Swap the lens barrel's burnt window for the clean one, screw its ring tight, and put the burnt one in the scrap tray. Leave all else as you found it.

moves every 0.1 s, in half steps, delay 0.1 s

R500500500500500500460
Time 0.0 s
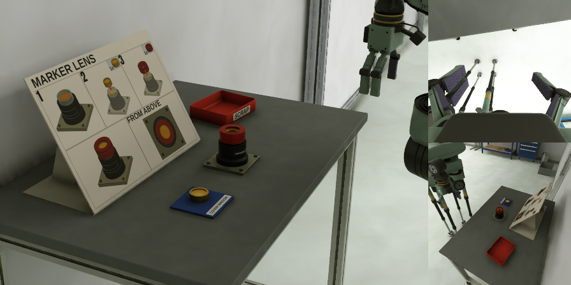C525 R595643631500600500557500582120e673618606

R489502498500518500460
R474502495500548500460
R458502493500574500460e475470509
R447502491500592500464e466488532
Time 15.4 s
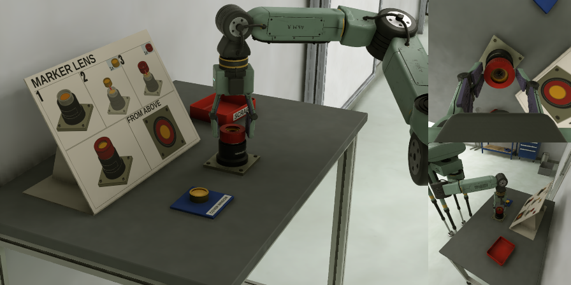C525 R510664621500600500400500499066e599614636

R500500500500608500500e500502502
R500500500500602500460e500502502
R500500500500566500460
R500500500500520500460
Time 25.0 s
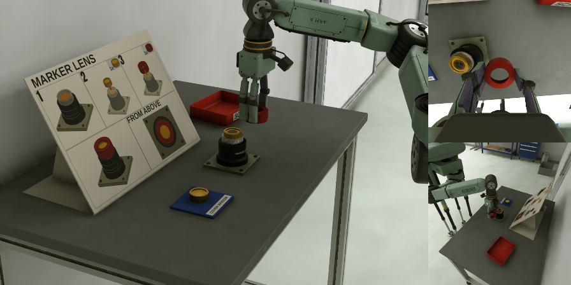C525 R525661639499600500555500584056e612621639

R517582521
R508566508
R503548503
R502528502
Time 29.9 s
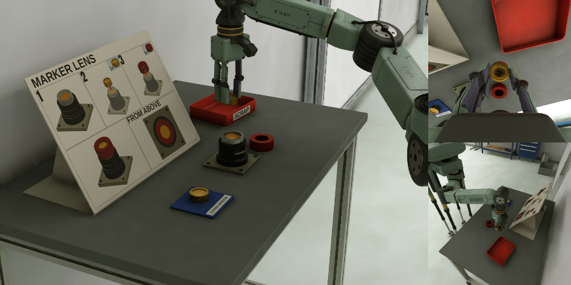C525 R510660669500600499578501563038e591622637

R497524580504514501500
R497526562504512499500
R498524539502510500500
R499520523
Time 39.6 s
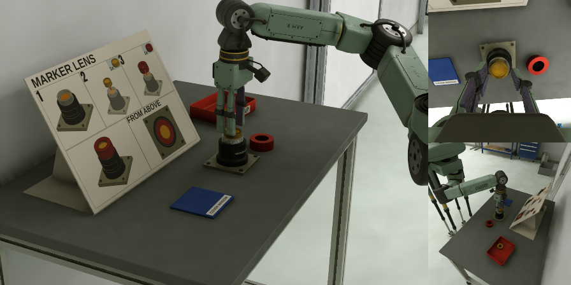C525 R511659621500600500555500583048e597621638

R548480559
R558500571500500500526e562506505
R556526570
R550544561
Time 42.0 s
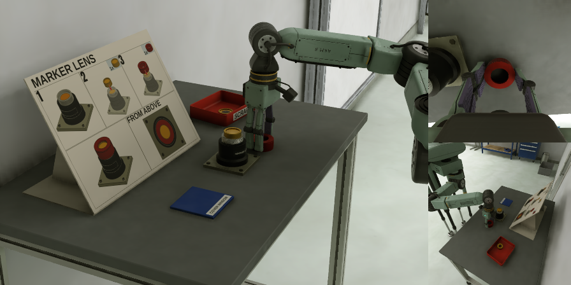C525 R529680643500600500555500583057e618634641

hold
hold
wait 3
R500484500
R500464498
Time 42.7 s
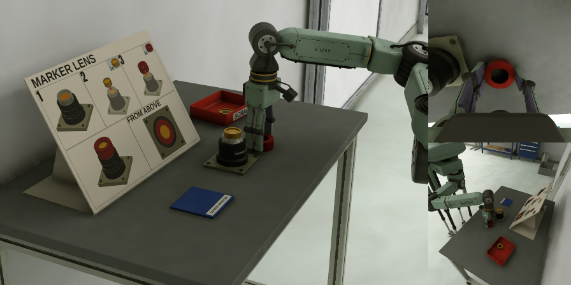C525 R529680643500600500555500583056e618634641

R494438493
R489418486
R478414472
R466416458
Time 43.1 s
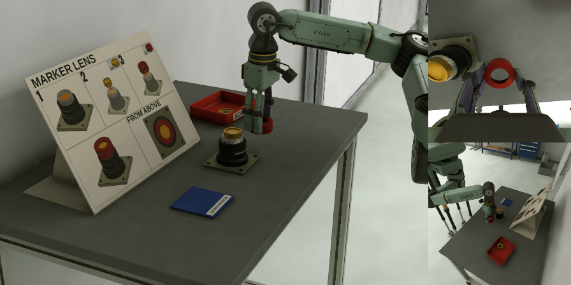C525 R527665641500600500555500583056e616628640

R453436443
R444456432
R445486434
R450510441
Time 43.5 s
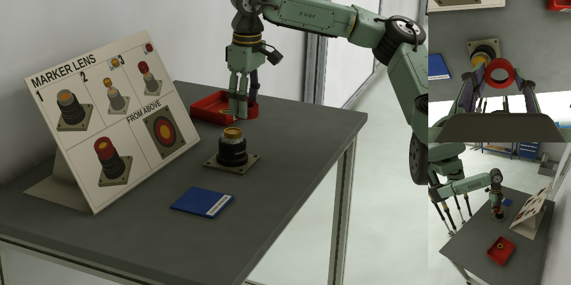C525 R516653628500600500555500583056e604619638

R467526460
R483532479
R494528493
R500522498
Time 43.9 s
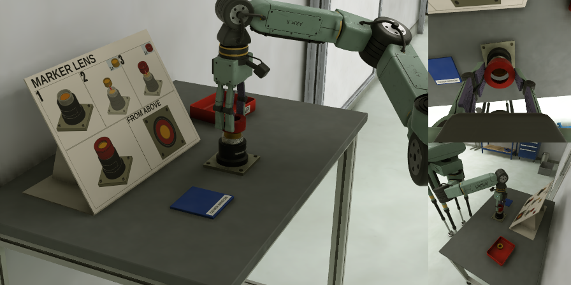C525 R510659621500600500555500583056e596620637

R500514502
R500504502
hold
hold
R500502500
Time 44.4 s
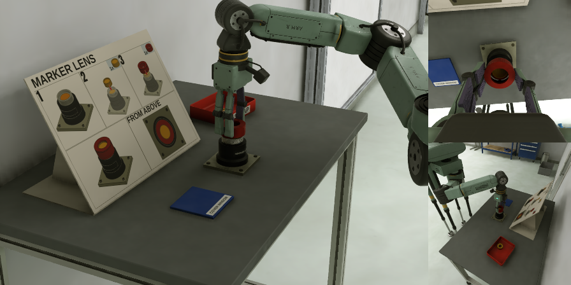C525 R510661621500600500555500583056e596621638

R500506500
R500506500500506500500e504494499
R500506500500514500500
R500506500500522500500
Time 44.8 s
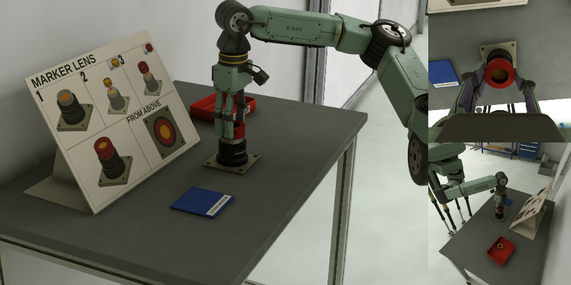C525 R510662621500600500558500581056e597621638

R500506500500526500500
R500504500500518500500
hold
hold
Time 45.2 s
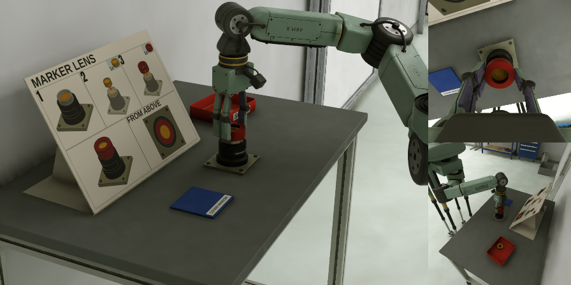C525 R510663621500600500569500572056e597620638

hold
R500504500
R500506500500508500500
R500506500500546500500
R502502500500586500500
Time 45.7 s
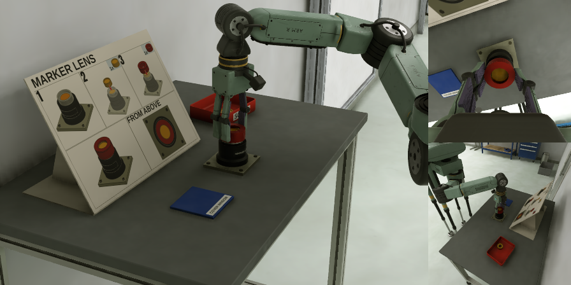C525 R510664621500600500574500568056e597620638

R500502500500606500500
R500502500500608500500e505480493
R500502500500610500500e503492497
R502502500500612500500e503492497
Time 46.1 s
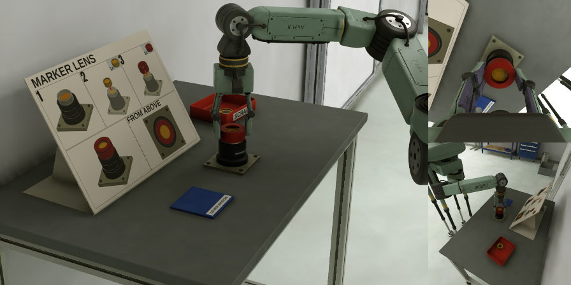C525 R510664621500600500600500507056e598615636

R500502500500610500500e502500500
R500502500500608500500e500502500
R500502500500610500500e498508502
R500502500500610500500
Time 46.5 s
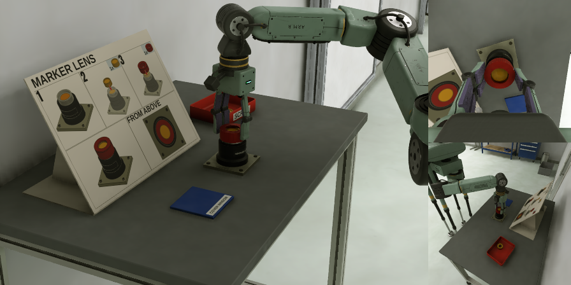C525 R510664621500600500565500424056e599614636

R500502500500610500500e500502502
R500502500500608500500e500502502
R500502500500608500500e498508502
R500502500500610500500e500502500
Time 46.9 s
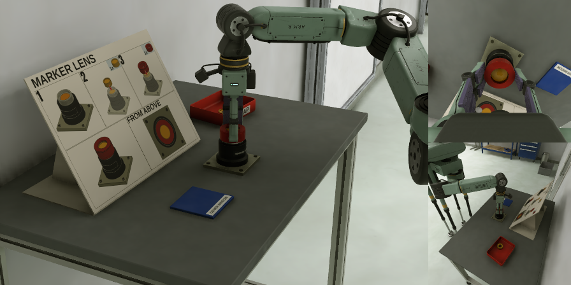C525 R510664621500600500488500401056e599614636

R498502500500608500500e500500500
R498502500500608500500e500500500
R498502500500610500500e498506502
R498502500500610500500e500504502
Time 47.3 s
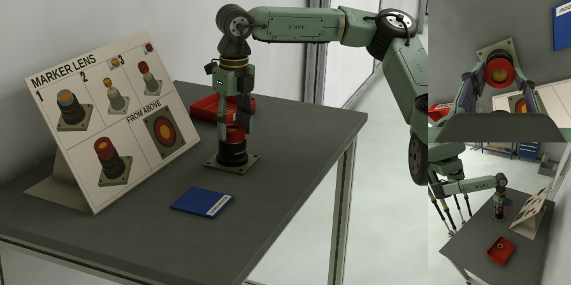C525 R510664621500600500419500441056e599615636

R500502500500610500500e502496500
R500502502500610500500e500500500
R500502502500608500500e502496498
R500502502500610500500e500504502
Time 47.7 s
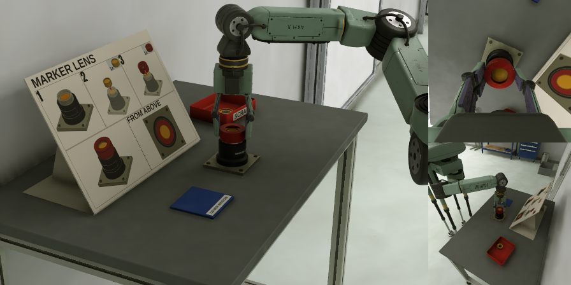C525 R510664620500600500402500519056e598615636

R500502502500610500500e500498500
R500502502500602500500
R500502502500562500500
hold
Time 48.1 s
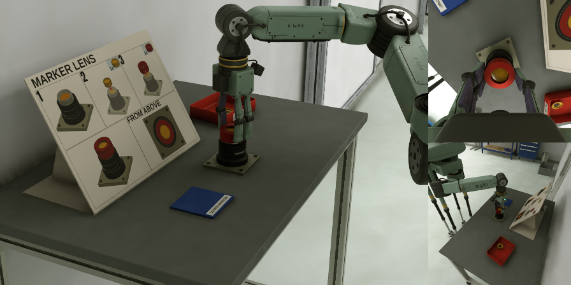C525 R510664621500600500442500582056e599613635

hold
R500502502500500500500
R500502502500494500514
R500502502500456500509
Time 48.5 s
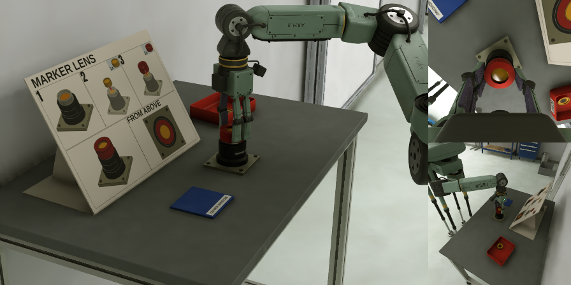C525 R510664621500600500445500584056e599612635

R500502500500416500500
R500500498500398500500
R500498500500394500500e491540514
R500500500500396500500
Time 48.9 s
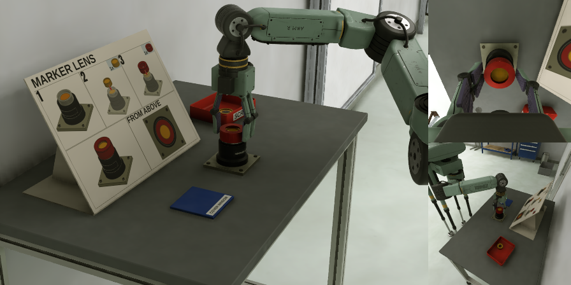C525 R510664621500600500407500537065e598616637

R500502500500396500500
R500500498500396500500
R500500498500394500500e498504500
R500500500500394500500
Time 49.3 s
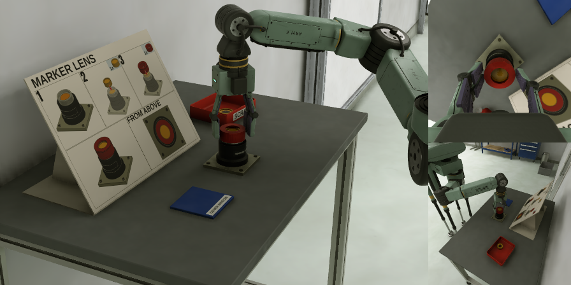C525 R510664621500600500408500460065e596623639

R500498502500398500500e500504502
R500500500500398500500e504492499
R500500500500396500500
R500500500500396500500e498510502
